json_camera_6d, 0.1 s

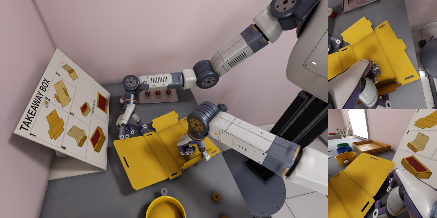R -109 116 689, 43 88 21, -62 45 -64, 33, tips 17 14 109, 15 80 109, 6 43 74, -10 41 66, -21 39 59. L 125 174 636, 32 88 36, 56 13 -82, 32, tips 15 -14 108, 16 -78 108, 6 -44 74, -10 -40 66, -21 -39 59. Base. Camera 593, 1 -69 -72
{"right": {"position": [-0.109, 0.116, 0.689], "rotation": [0.655, -0.143, -0.742, -0.623, 0.454, -0.637], "gripper": 0.033, "thumb": [0.017, 0.014, 0.109], "index": [0.015, 0.080, 0.109], "middle": [0.006, 0.043, 0.074], "ring": [-0.010, 0.041, 0.066], "little": [-0.021, 0.039, 0.059]}, "left": {"position": [0.125, 0.174, 0.636], "rotation": [0.765, -0.459, 0.452, 0.560, 0.130, -0.818], "gripper": 0.032, "thumb": [0.015, -0.014, 0.108], "index": [0.016, -0.078, 0.108], "middle": [0.006, -0.044, 0.074], "ring": [-0.010, -0.040, 0.066], "little": [-0.021, -0.039, 0.059]}, "base": [0.000, 0.000, 0.000]}

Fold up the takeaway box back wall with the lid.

{"right": {"position": [-0.086, 0.107, 0.702], "rotation": [0.658, -0.154, -0.737, -0.613, 0.458, -0.643], "gripper": 0.032, "thumb": [0.017, 0.014, 0.108], "index": [0.015, 0.079, 0.109], "middle": [0.006, 0.043, 0.075], "ring": [-0.010, 0.041, 0.066], "little": [-0.021, 0.039, 0.059]}, "left": {"position": [0.126, 0.186, 0.647], "rotation": [0.764, -0.463, 0.449, 0.542, 0.082, -0.837], "gripper": 0.044, "thumb": [0.015, -0.015, 0.109], "index": [0.014, -0.103, 0.109], "middle": [0.006, -0.044, 0.075], "ring": [-0.010, -0.040, 0.066], "little": [-0.021, -0.039, 0.059]}, "base": [0.000, 0.000, 0.000]}
